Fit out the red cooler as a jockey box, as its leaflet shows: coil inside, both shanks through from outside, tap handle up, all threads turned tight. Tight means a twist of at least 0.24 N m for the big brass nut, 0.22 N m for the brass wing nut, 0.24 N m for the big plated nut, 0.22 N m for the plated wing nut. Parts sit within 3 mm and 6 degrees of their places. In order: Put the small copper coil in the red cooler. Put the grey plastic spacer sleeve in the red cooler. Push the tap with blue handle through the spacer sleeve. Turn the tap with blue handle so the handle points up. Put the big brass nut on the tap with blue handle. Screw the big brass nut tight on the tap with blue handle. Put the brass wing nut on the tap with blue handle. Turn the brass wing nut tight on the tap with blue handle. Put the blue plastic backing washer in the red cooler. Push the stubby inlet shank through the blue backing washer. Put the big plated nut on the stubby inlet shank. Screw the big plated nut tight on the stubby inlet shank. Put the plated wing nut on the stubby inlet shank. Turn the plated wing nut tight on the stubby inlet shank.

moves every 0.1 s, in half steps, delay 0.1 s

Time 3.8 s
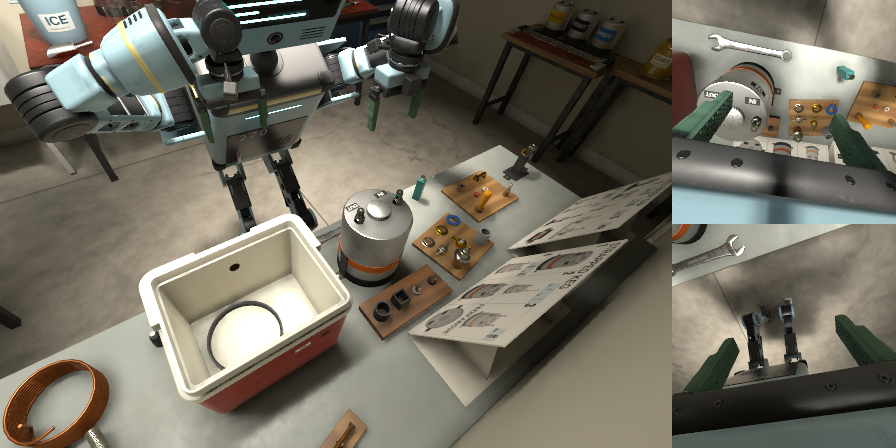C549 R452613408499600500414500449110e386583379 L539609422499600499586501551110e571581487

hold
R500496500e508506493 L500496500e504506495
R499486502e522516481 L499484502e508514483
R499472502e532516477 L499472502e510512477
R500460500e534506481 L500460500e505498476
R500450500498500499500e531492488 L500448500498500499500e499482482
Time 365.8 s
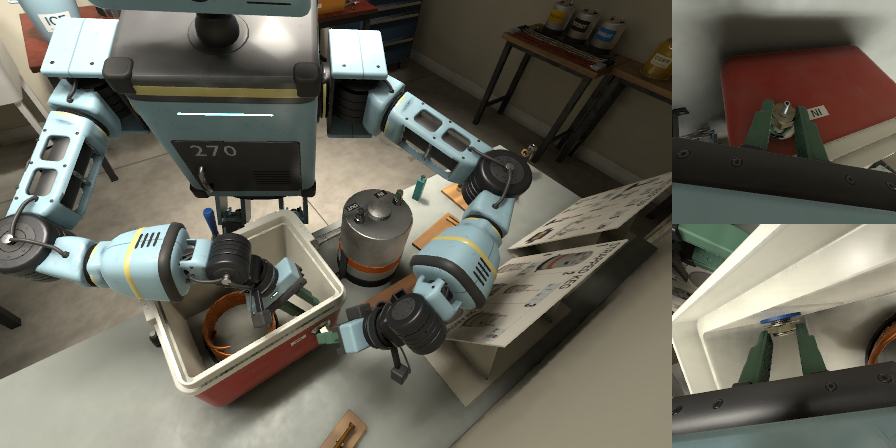C549 R497665329566575499431559458028e385617329 L505664315433573516431447452025e581603366

R503500502506500489517 L493498500486498522500
R502500504496500505500 L492498501508500489500
R500502503487498518500e527472488 L494500501527502460500
R498500499484498525500 L496502502539504442500
R495502496481498528500 L499502504545504434500
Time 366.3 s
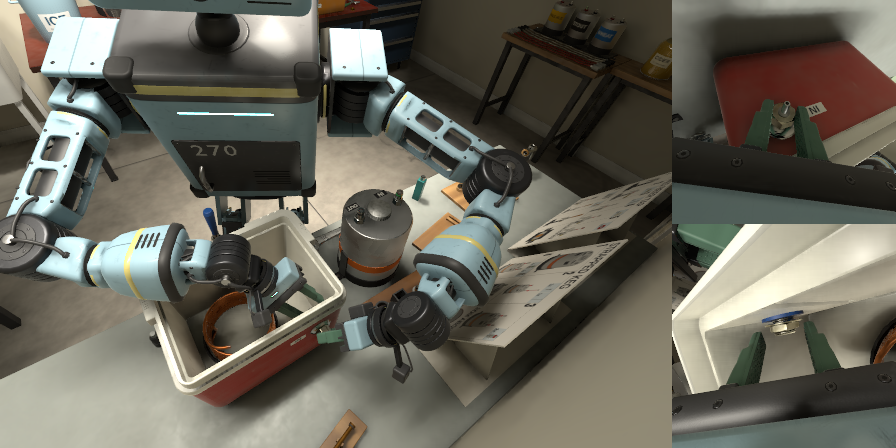C549 R497665329564577497430557457045e385618330 L504664315436575518428451450025e583604369

R497502498480498530500 L502500504546504432500e415456404
R497500500480500530500 L502500504547504430500
R497500500480500530500 L505498504545504429500
R497498498481498528500 L505496504543504432500
R498500499487500520500 L505496504532502451500
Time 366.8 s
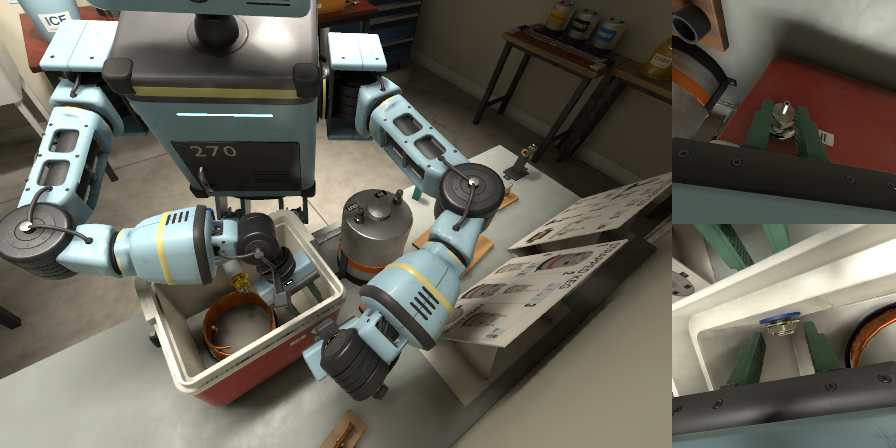C549 R496665329541590483419527448045e397609327 L505664316489583554418524448025e560595345

R500500500493500510500 L503496502516502472500
L502496501e477494490
R499500502499500502500 Le491492496
hold
hold
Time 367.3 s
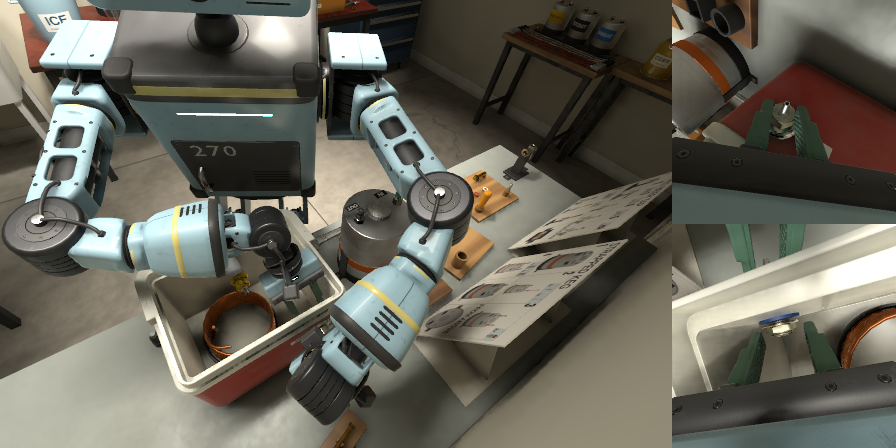C549 R496665329534591478417519447045e402605327 L505664316504578563424543452025e547595339

R502498501507500490475 L502498501488500523500
R503498502514500481500e463518500 L500500500471498546500
R503500502518502473500 L498500499462498561500
R503498502519502472500 L496500499458498566500
R502500504520502470500 L494500498456498569500e601526585
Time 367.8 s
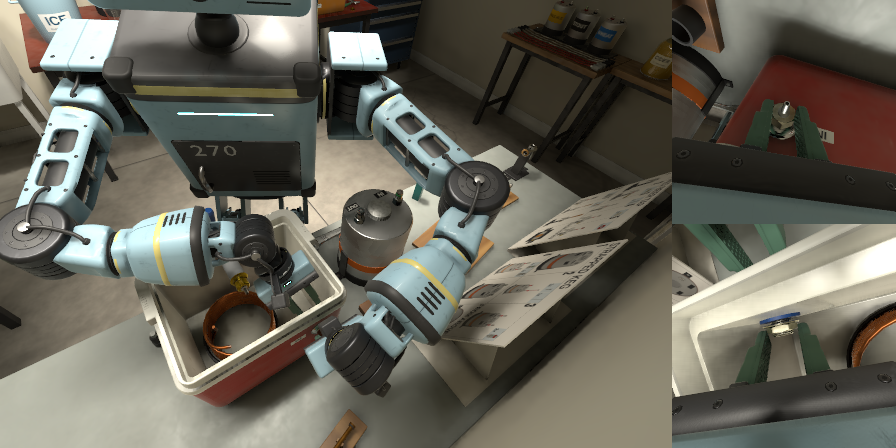C549 R497665329548587487421536451032e396609327 L505664315475586544417504445025e562596347

R504498505520500470500 L494498498456498569500
R504498505520500470500 L491498498456498569500
R504498505519500472500e463530512 L491496498457496565500
R504498505513500480500 L491496498470496547500
R504498505506500489513 L491498498486498522500
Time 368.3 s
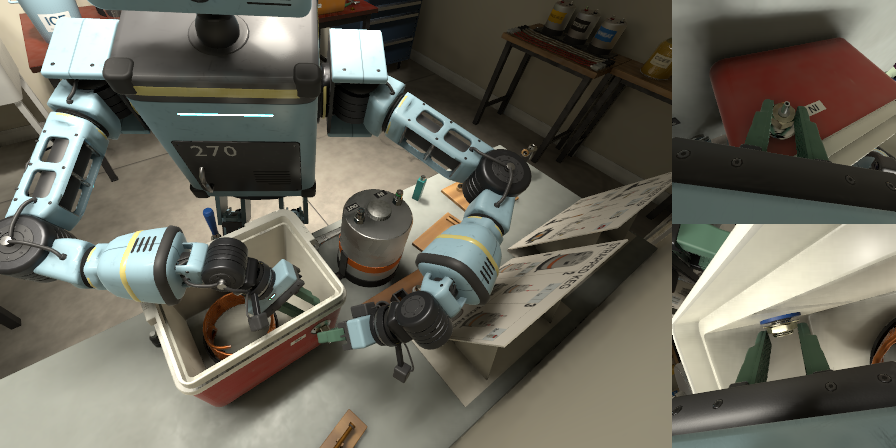C549 R497665329567574500432562460032e383619330 L505664315429569514434441454025e584606370

R502498504496500505500 L493498500508502489500
R499500502488498519500 L497500500527502460500e472462447
R498502499484498525500 L499502502539502442500
R497504498481498528500 L500502503543504435500
R497502498480498530500 L500500503547504430500e413458405
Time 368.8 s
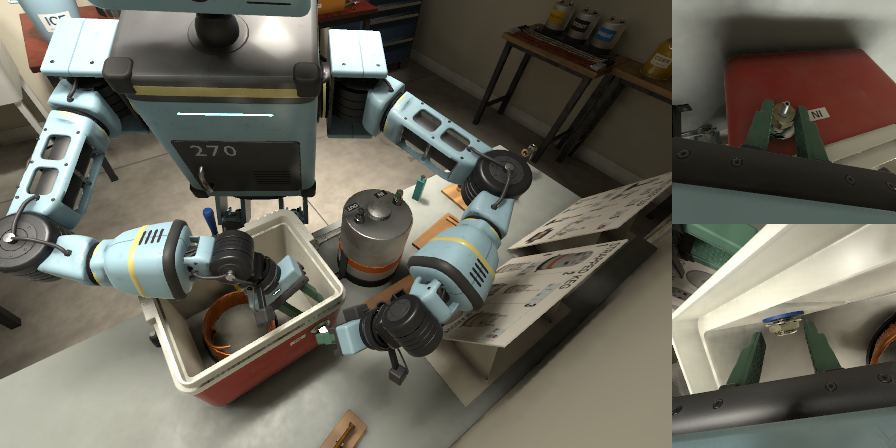C549 R497665329560580495427552455045e386616329 L504664315446580525423464447025e580602364

R497500498479500532500 L503498502547504428500
R496500499479500532500 L505498504545504429500
R497498500481498528500 L505496504543504432500
R498500499486498519500 L505494504530502450500e410494453
R500500500494500508475 L504494501512500477500
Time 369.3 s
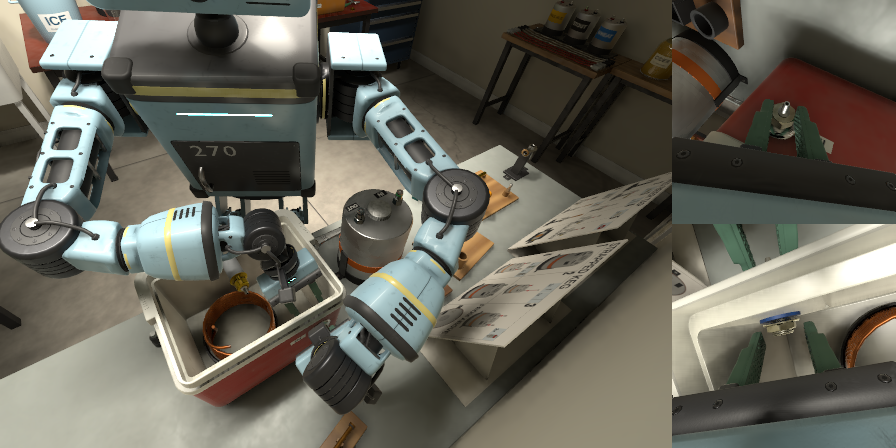C549 R496665329537591481418522447045e400607327 L505664316499580560421536451025e553596342

R500500503505502494500 L502498501492500511500
R503500502513502482500 L500500500476500539500
R503500502516500475500e454524501 L498500499464498558500
R503500502519500472500 L498500499458498566500e610514577
R505500504520500470500 L496500499457498568500
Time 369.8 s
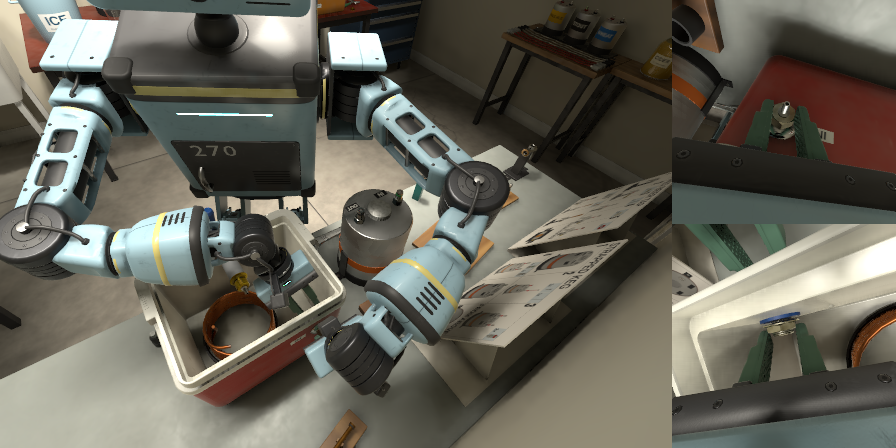C549 R496665329548587487421536450028e396609327 L505664316475586544416504445025e562596347

R505500504520502470490 L494498498456498569500
R506500505520502470500 L491498498456496569500e571544588
R506500505519500472500 L491496498458496566500e553544580
R505500504513500480500 L493496500471498546500
R505500504506500489518 L493496500487498520500
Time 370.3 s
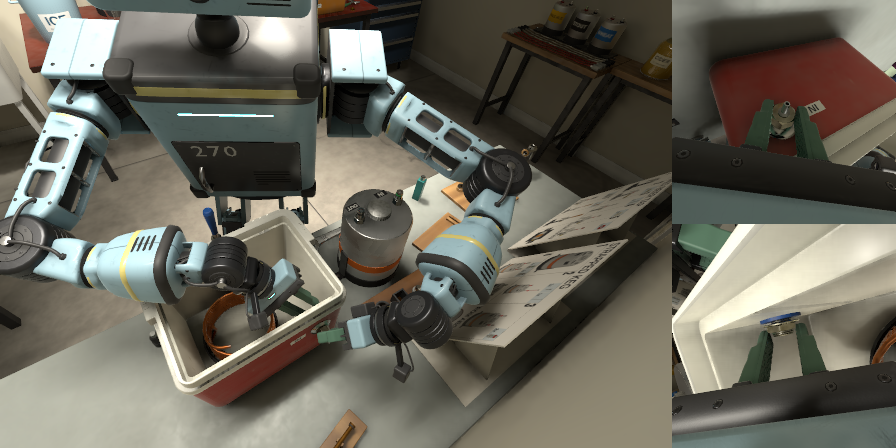C549 R497665329569573500433563460028e383619330 L504664315426566511437437455025e584605370

R503500502496498505500 L494498501510500490500
R502500501488498519500 L496500502529502462500
R498500499484498525500 L499502502540504443500e450454420
R496502499481498528500 L500502503545504434500
R496502499480500530500 L502500504545504429500
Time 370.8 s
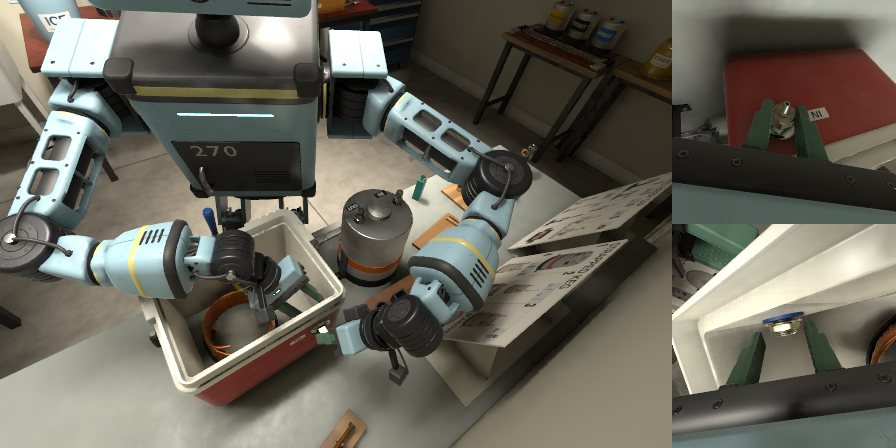C549 R497665329560580495427552455046e387616329 L504664315445580525423464447025e580602364

R498500499480500530500 L503498502547504428500
R497500498480500530500e555458494 L505498504547504428500e383476413
R497500498481498528500 L505496504543504432500
R497500500487498520500 L505494504532502451500
R499500502496500509475 L504496501515500476500
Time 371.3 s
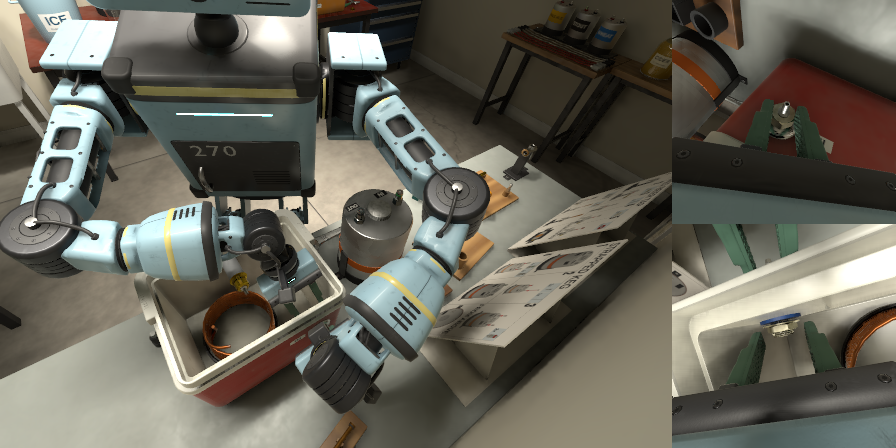C549 R496665329537591480418522447046e400606327 L505664316498580560421535450025e553595342

R502500501504500495500 L502498501493500510500
R503500502512500481500 L500498500474500538500e575492536
R503500502516502475500 L500500500461498558500
R503498502519502472500 L498500499458498566500
R503498502520502470500 L496498499457496568500e598526586
